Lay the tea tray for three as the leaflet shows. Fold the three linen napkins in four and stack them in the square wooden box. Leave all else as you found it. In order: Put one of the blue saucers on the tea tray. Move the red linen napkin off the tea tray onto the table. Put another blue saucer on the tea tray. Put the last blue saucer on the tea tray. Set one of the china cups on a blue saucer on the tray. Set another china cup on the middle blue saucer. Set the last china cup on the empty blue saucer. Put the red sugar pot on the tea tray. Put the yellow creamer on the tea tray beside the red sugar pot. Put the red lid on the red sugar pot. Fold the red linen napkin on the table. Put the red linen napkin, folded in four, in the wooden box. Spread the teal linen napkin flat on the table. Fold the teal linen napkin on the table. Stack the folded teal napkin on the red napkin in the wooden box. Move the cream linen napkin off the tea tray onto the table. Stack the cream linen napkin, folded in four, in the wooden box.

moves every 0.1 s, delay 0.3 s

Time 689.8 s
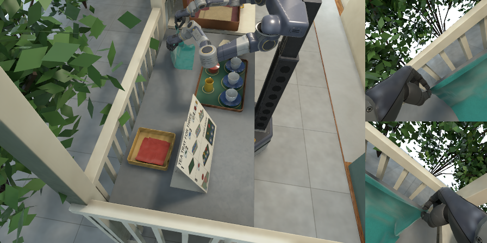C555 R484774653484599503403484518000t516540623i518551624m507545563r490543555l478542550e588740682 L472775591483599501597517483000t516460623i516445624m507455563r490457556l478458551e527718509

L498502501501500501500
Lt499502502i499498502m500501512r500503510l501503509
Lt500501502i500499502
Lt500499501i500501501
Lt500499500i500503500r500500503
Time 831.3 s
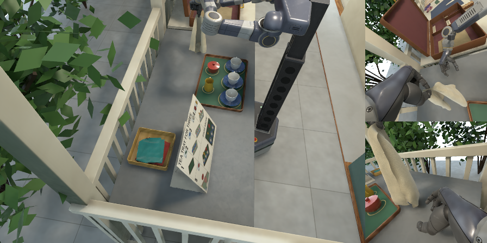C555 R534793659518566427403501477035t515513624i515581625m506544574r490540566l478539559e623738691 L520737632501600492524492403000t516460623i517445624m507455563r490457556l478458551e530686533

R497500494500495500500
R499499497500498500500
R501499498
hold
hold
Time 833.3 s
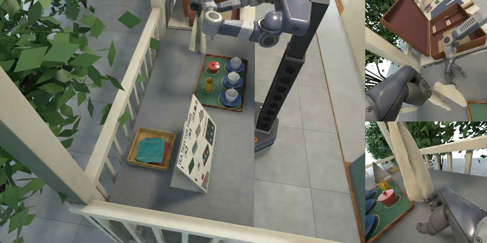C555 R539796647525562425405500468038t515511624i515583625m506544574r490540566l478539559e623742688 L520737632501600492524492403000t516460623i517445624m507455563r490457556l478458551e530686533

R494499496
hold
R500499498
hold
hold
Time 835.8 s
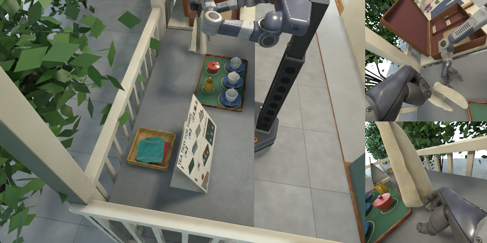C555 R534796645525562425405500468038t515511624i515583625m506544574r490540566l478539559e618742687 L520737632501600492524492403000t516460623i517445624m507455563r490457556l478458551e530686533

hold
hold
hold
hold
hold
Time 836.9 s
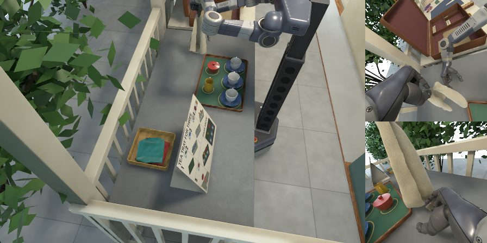C555 R533796644525561425405500468038t515511624i515583625m506544574r490540566l478539559e617742686 L520737632501600492524492403000t516460623i517445624m507455563r490457556l478458551e530686533

R494500491e490497498
R497500489
R499499487
R502500487
R505499488
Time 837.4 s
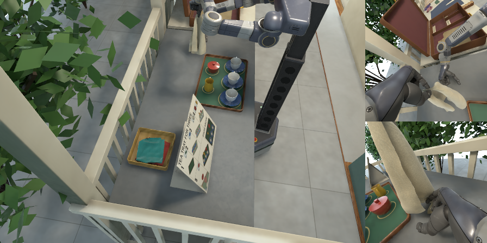C555 R528796640525562425405500468038t515511624i515583625m506544574r490540566l478539559e613742685 L520737632501600492524492403000t516460623i517445624m507455563r490457556l478458551e530686533

R507500490
R509500490
R508500492
R506499494
R504499496
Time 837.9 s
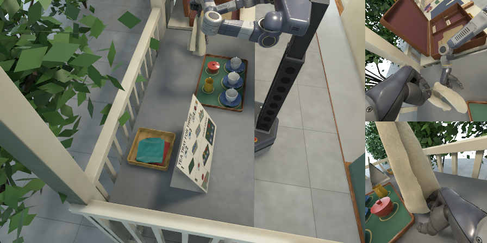C555 R531797634525562425405500468038t515511624i515583625m506544574r490540566l478539559e616743685 L520737632501600492524492403000t516460623i517445624m507455563r490457556l478458551e530686533

hold
hold
hold
hold
hold
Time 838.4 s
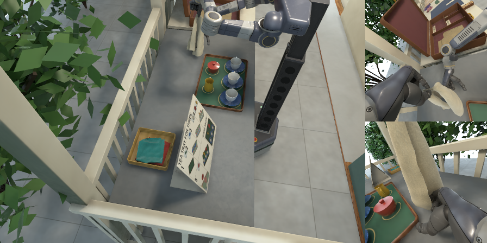C555 R532797633525562425405500468038t515511624i515583625m506544574r490540566l478539559e617744685 L520737632501600492524492403000t516460623i517445624m507455563r490457556l478458551e530686533

hold
hold
hold
hold
hold
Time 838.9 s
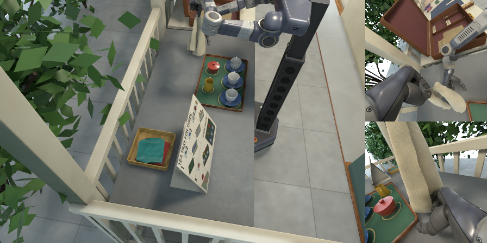C555 R532797633525562425405500468038t515511624i515583625m506544574r490540566l478539559e617744685 L520737632501600492524492403000t516460623i517445624m507455563r490457556l478458551e530686533

hold
hold
hold
hold
hold
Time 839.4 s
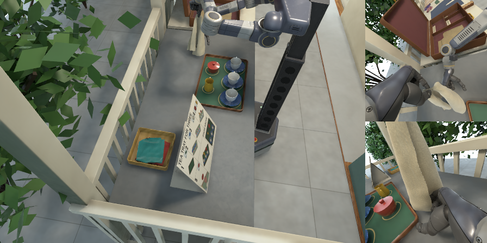C555 R532797633525562425405500468038t515511624i515583625m506544574r490540566l478539559e617744685 L520737632501600492524492403000t516460623i517445624m507455563r490457556l478458551e530686533

hold
hold
hold
R500499499t500502500i500498500
Rt500506500i500494500m500499498r500500499l501500499
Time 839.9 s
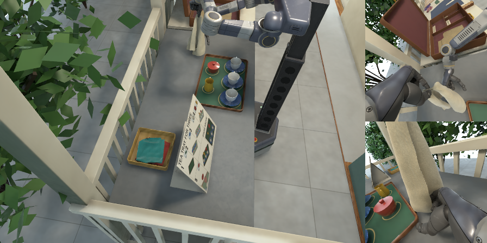C555 R532797633525562425405500468038t515511624i515583625m506544574r490540566l478539559e617744685 L520737632501600492524492403000t516460623i517445624m507455563r490457556l478458551e530686533

R500499499t500503500i500497500m500499500r500501500l501500501
R499500499t500504500i500495500
R499499498t500504500i500495500m500500501r500500501l500500501
R500499498
R500499498t500504500i500496500
Rt500504500i500496500
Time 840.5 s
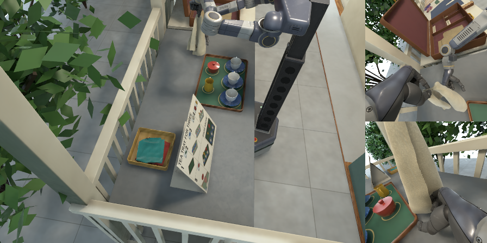C555 R531797633525561425405500468027t515517625i515575625m506543574r490540566l479539560e616744685 L520737632501600492524492403000t516460623i517445624m507455563r490457556l478458551e530686533

R499499498t500504500i500496500
Rt500504500i500496500
R499499499t500505500i500496500
Rt500509500i500496500
R500500499t500505500i500496500
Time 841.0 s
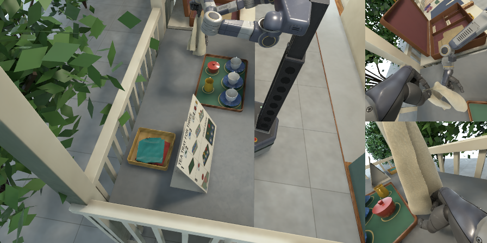C555 R531797632525562425405500468019t515523625i515570625m506543574r490540566l479539560e616744685 L520737632501600492524492403000t516460623i517445624m507455563r490457556l478458551e530686533

R500500499t500505500i500496500
R500499498t500503500i500496500
Ri500496500
Rt500504499i500496499m500500499r500500499l500500499
Rt500501500i500498500m500501500l500500499
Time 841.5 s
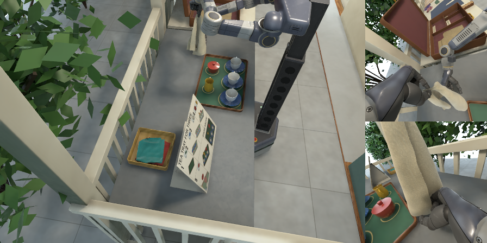C555 R530797632525562425405500468009t515530625i515565625m506543574r490540566l479539560e615744684 L520737632501600492524492403000t516460623i517445624m507455563r490457556l478458551e530686533

Rt500504499i500497499
Rt501507498i501494498m500500498r500500498l500500498
Rt500499500i500500501m500500501r500500501l500500501
Rm500500501
Rt499500500i500501500m500500501r500500501l500500501
Rt500498501i500501500
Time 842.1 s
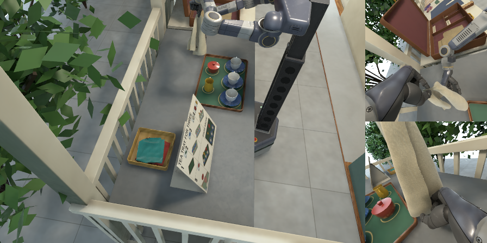C555 R530797632525562425405500468000t516537623i516558624m506544573r490540565l479539558e615744685 L520737632501600492524492403000t516460623i517445624m507455563r490457556l478458551e530686533

hold
Rt500499501
Rt500505500i500496500
Rt500506500i500495500
Rt500506500
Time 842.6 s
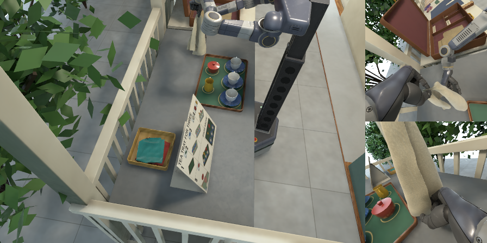C555 R530797632525562425405500468005t515533625i516561625m506544574r490540566l478539559e615744685 L520737632501600492524492403000t516460623i517445624m507455563r490457556l478458551e530686533

Rt500505500i501495500
Rt500505500i501495500
Rt500506500i501495500
Rt500506500i501494499
Rt500507499i501493498
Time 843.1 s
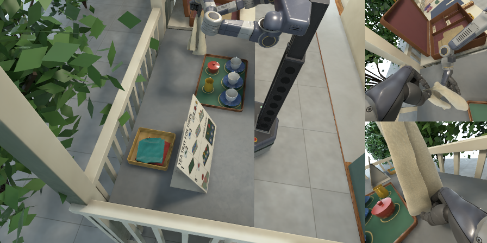C555 R530797632525562425405500468000t515540625i516555626m506544574r490540566l478539559e615744685 L520737632501600492524492403000t516460623i517445624m507455563r490457556l478458551e530686533

Rt500507498i501491498
Rt500512496i501487496m500500498r500500498l501500499
Rt501516494i503484494m500500497r500500497l501500497
Rt501516495i503485495m500500497
Rm500500497r500500497l501500497
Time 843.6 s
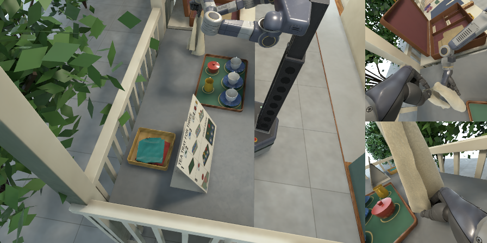C555 R530797632525562425405500468000t515541626i516554626m506544574r490540566l478539559e615744685 L520737632501600492524492403000t516460623i517445624m507455563r490457556l478458551e530686533

Rm500500497r500500497
Rm500500497l500500498
Rm500500497r500500497l500500498
Rm500500497l500500498
Rm500500497r500501497l500501498
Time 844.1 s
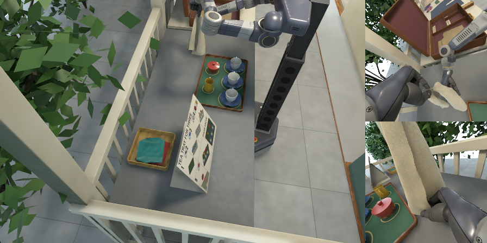C555 R530797632525562425405500468000t516541626i518553626m506544569r491540561l479539555e615744685 L520737632501600492524492403000t516460623i517445624m507455563r490457556l478458551e530686533

Rm500500497l500501498
hold
Rm500501498r499501499l500501499
hold
R501499500r499501499l500501499
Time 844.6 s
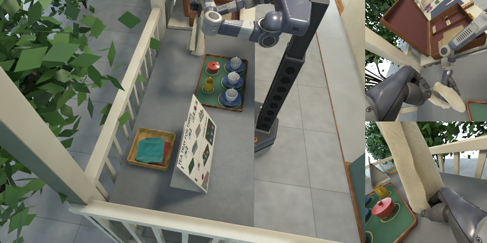C555 R530797632525562425405500468000t516541626i518553626m506544564r491541557l479540552e615744685 L520737632501600492524492403000t516460623i517445624m507455563r490457556l478458551e530686533

R501498502r500501499
R502497504501501500500r500502499
R504496507502502500500
R505495509502503501500e507495507
R505495511502503501500
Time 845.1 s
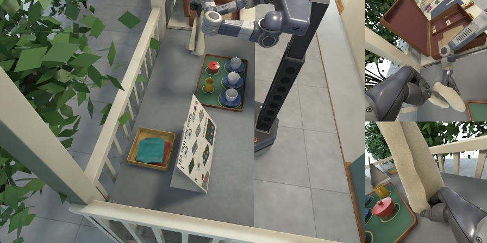C555 R530796633525562425405500468000t516541626i518553626m506545563r490542556l478541551e616743685 L520737632501600492524492403000t516460623i517445624m507455563r490457556l478458551e530686533

R505494511502503501500
R504493512503503501500
R503493513503503501500
R503491514504503501500
R503490514504503501500
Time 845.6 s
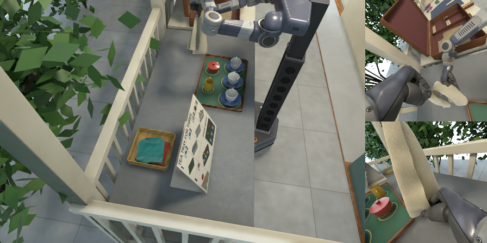C555 R532794640520565427403500474000t516541626i518553626m506545563r490543556l478541551e622741689 L520737632501600492524492403000t516460623i517445624m507455563r490457556l478458551e530686533

R503490514504503501500
R502492512504503501500e505490507
R501494508503503500500
R501495504
hold
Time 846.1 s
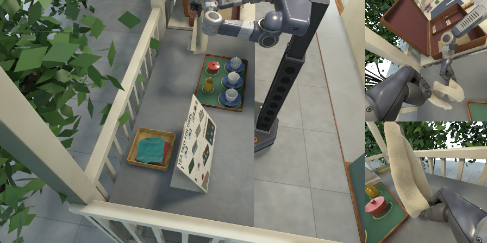C555 R533790647515570431402500479000t516541626i518553626m506545563r490543556l478541551e627737693 L520737632501600492524492403000t516460623i517445624m507455563r490457556l478458551e530686533

hold
hold
hold
hold
hold
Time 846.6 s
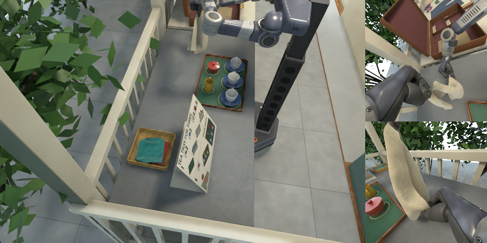C555 R533788649514572431402501481000t516541626i518553626m506545563r490543556l478541551e627735693 L520737632501600492524492403000t516460623i517445624m507455563r490457556l478458551e530686533

hold
hold
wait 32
R501499499501500501500e500506497
Re502515492
R501499499500500500500e502522487
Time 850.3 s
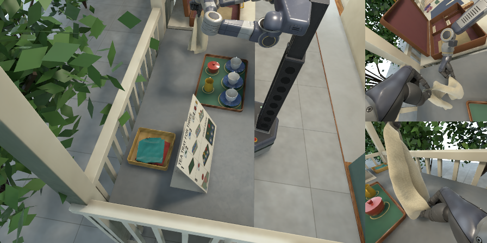C555 R533788649514572431402501481000t516541626i518553626m506545563r490543556l478541551e627735693 L520737632501600492524492403000t516460623i517445624m507455563r490457556l478458551e530686533

Re501524485
Re500523484
Re499522482
Re497521481
Re496520481
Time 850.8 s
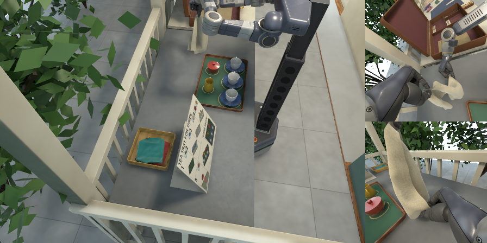C555 R533788650513572432402500481000t516541626i518553626m506545563r490543556l478541551e629746687 L520737632501600492524492403000t516460623i517445624m507455563r490457556l478458551e530686533

Re495518481
R501498500501500500500e496512486 L500499498
R501496502502501500500e498505493 L500499497500498500500
R502492505503501500500 L500499495500495500500
R502488509504502501500 L500498494500493501500
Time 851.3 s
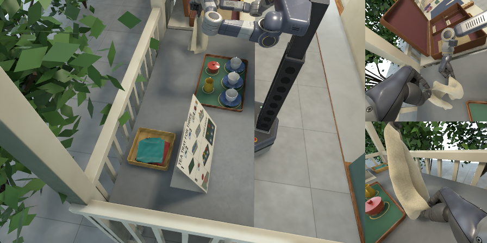C555 R533788650513572432402500481000t516541626i518553626m506545563r490543556l478541551e628757677 L520737632501600492524492403000t516460623i517445624m507455563r490457556l478458551e530686533

R502485512505503501500 L499497493499492500500
R503484513506503500500 L499497492499491500500e502491498
R503484512506503500500 L499498491500490500500e503489495
R503483512506503500500 L499498491500490500500
R502482511507503500500 L499498491499490500500
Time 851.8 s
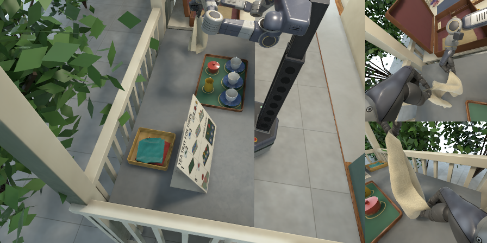C555 R534782656510578438401501486000t516541626i518553626m506545563r490543556l478541551e630755679 L519736629502600491537491407000t516460623i517445624m507455563r490457556l478458551e531683531

R502480509508504500500 L499498491499490500500
R503479509509504500500 L499499490499489500500
R503479509509503499500 L499499490500489500500
R502479508509503499500 L500498490500489499500
R502478507509504499500 L500499490499489499500
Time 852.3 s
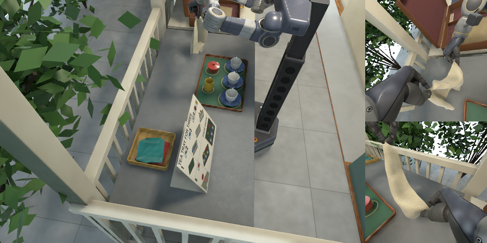C555 R535772662506586449400503493000t516541626i518553626m506545563r490543556l478541551e632751684 L518736625504599491555490417000t515460623i517445624m507455563r490457556l478458551e532678528

R502478505509504499500e498483512 L499499490499490500500
R502478504509504499500 L499499490500490500500e499503497
R502477502509504499500 L499500489500490500500e498507497
R502477501508504499500 L499500489499490499500
R502477501509504499500 L500499490499490499500
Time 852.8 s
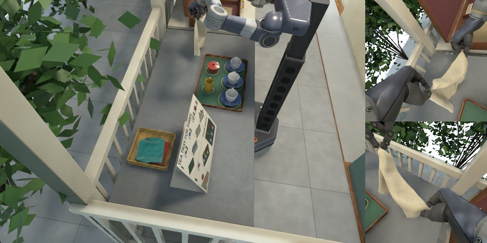C555 R536760667505594465400506502000t516541626i518553626m506545563r490543556l478541551e631742690 L517735620507599492572489431000t515460623i517445624m507455563r490457556l478458551e533676526

R502478500509504499500 L500499491499490500500
R502478500508504499500 L500500492500490500500
R502478499508504499500 L501500492500491500500e499502500
R502479498509504498500 L501500493499492499500e497507501
R502480498509504498500 L501501494499492499500e497507502
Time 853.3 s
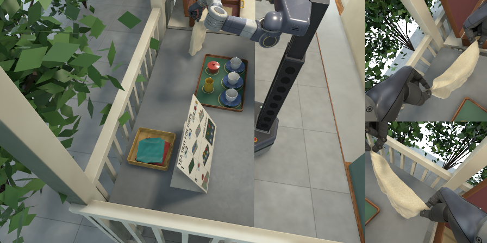C555 R537748669505598480401507511000t516541626i518553626m506545563r490543556l478541551e628733695 L516736615509599492584488446000t515460623i517445624m507455563r490457556l478458551e533675525

R502481498508503498500 L501501496500492500500
R502482498508503498500 L502500496500492500500
R502486498506503498500e491479504 L502499496500494500500
R502490499504502499500e496480504 L502499497500497500500
R501494499e499487503 L501500498500498500500
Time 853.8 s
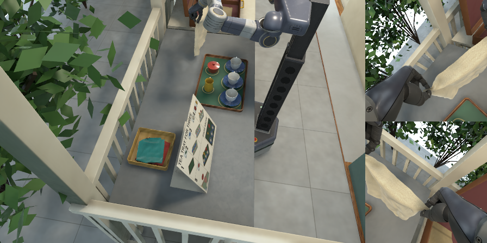C555 R537739669508600494402508518000t516541626i518553626m506545563r490543556l478541551e622722698 L517736613511599493590487459000t515460623i517445624m507455563r490457556l478458551e533676526

R501498499501500500500e499494501
Re497500499
R501499499 L501499499
hold
hold
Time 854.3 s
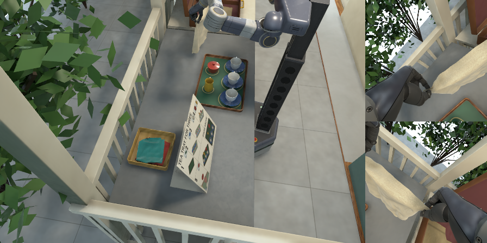C555 R538736669509600498402509520000t516541626i518553626m506545563r490543556l478541551e621716699 L517736613512599494592487462000t515460623i517445624m507455563r490457556l478458551e533676526

hold
hold
hold
hold
hold
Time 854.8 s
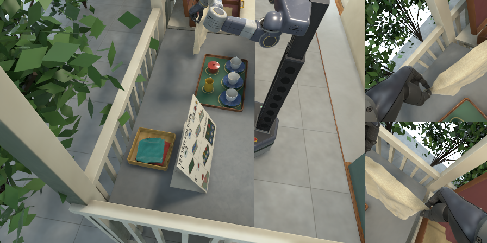C555 R538736669509600498402509520000t516541626i518553626m506545563r490543556l478541551e621716699 L517736612512599494592487462000t515460623i517445624m507455563r490457556l478458551e533676526

hold
hold
hold
hold
hold
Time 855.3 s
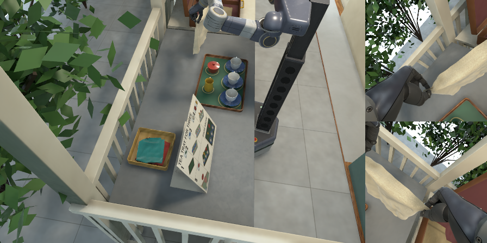C555 R538736669509600498402509520000t516541626i518553626m506545563r490543556l478541551e621716699 L517736612512599494591487462000t515460623i517445624m507455563r490457556l478458551e533676526

hold
hold
hold
B501500502
B507503512
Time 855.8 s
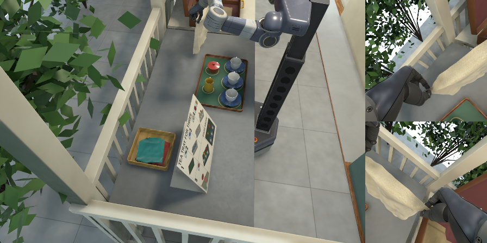C555 R538736669509600498402509520000t516541626i518553626m506545563r490543556l478541551e621716699 L517736612512599494591487462000t515460623i517445624m507455563r490457556l478458551e533676526

B516508529
L497501497500500499500 B524512543
B525513546
B521510538
B512506521
hold
